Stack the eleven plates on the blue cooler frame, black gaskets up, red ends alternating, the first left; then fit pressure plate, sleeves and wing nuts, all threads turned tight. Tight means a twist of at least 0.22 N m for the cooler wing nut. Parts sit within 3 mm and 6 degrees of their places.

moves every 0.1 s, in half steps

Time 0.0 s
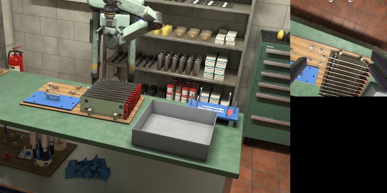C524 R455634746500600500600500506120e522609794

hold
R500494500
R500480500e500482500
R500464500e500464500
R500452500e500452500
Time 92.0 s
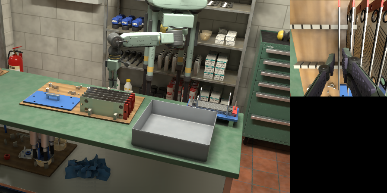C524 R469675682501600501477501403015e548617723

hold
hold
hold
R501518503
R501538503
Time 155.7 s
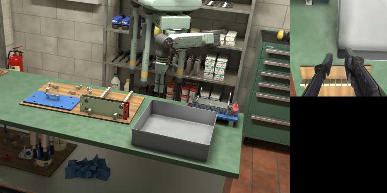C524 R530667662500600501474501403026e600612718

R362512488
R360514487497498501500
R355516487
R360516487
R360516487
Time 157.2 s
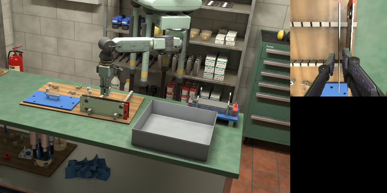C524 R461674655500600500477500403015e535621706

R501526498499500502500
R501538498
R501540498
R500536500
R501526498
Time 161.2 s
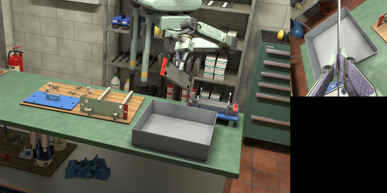C524 R553637659484576438430536562003e632626744

R616532491459548462500
R612540503459544462500
R613546513458542460500
R609550526456538459500
R605554537455536456500
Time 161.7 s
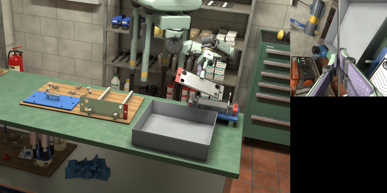C524 R585649661478553418480580557003e645652775

R596556546457530461500
R586558552458522469500
R578564557458516480500
R567566561462510491500
R550560551470504497500
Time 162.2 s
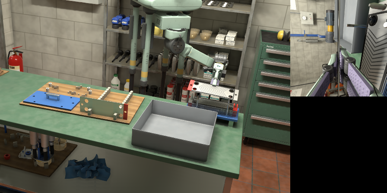C524 R606665676473525407504597525003e635684811

R535554537479502498500
R517540518489502499500
R508528506
R501514503
hold
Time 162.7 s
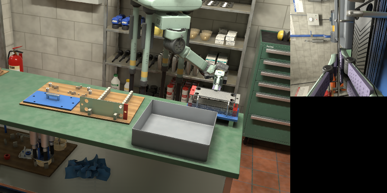C524 R609673679472519406505598518003e625695821

hold
hold
R498500499
R498504499498500499500
R498512499
R500522500
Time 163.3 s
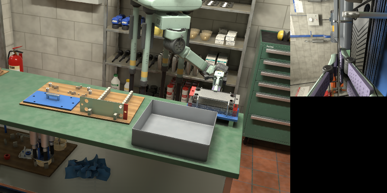C524 R608675679472518406505598518003e624696821

R499532502
R499536502501500498500
R500530500
R500522500
R500514500
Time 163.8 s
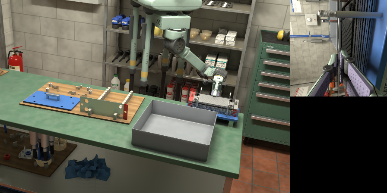C524 R608682679472519406506598518003e621699823

R500506500500500500510
R500498500500500500506
R500494500
R502494508
R506496519
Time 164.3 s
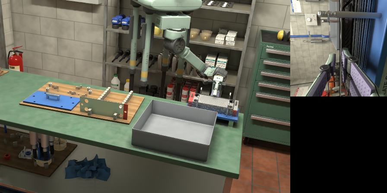C524 R608682680472519406506598518012e621699823

R509490534
R512480545e483496536
R511456540504500502500
R501438523508498502503
R481430485520496506500
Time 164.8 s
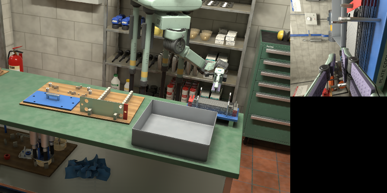C524 R611674688473521406505598521013e621694830

R459432449531494510500e601402420
R434448420540488519500e602408364
R414464409543480530500
R397480412543474539500
R384488420543468543500
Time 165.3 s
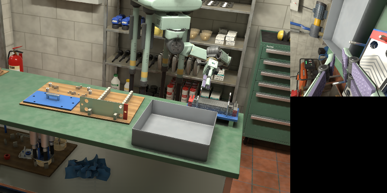C524 R590661668477550416478581554015e643670796

R372496434540464544500
R367502452537464542500
R362504470536462539500
R357504483535460537500
R356504498535458537500
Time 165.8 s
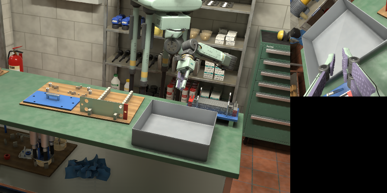C524 R555662658483569429435546560015e637655751

R357506513535456537500
R360506530536452535500
R362506542537448533500
R376506550536446530500
R384506556536442530500
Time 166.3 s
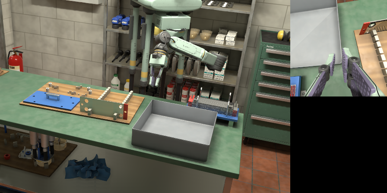C524 R523663666488583445407510536015e613646720

R394506555535440528500e414418445
R400506547532440526500e419402461
R400504531531436523500e405430461
R392506511532436521500e389452462
R386506494531434519500e380460466
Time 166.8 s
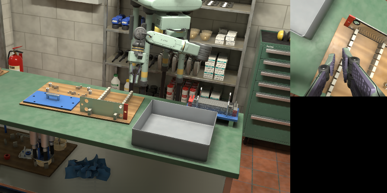C524 R496664676494594466403486481015e587629707

R385504487528434515500e375480472
R382504483527432514500e367496477
R383504481524432510500e366500488
R382504483523430508500e360502498
R381506482520430506500
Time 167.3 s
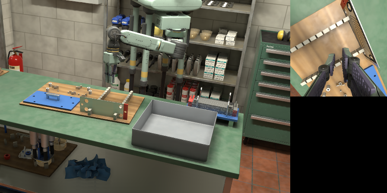C524 R463665672499599489438491422015e552626702

R383506481519432503500
R394504482514438503500
R419504486511450501500
R447504488506468501500
R475502491502484501500
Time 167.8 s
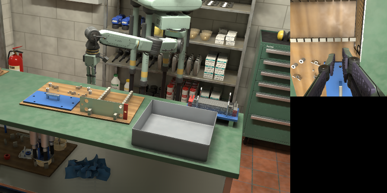C524 R441666669501600501476501403015e519626711

R492502494
R502500496497498501500
hold
R501500498
B501501500
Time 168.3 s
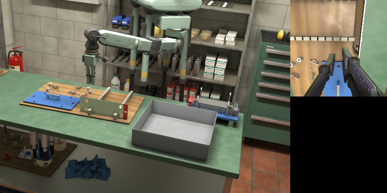C524 R441666668500600500478500402015e518626711

B508504500
B522509499
B538514499
B548518498
B550519498
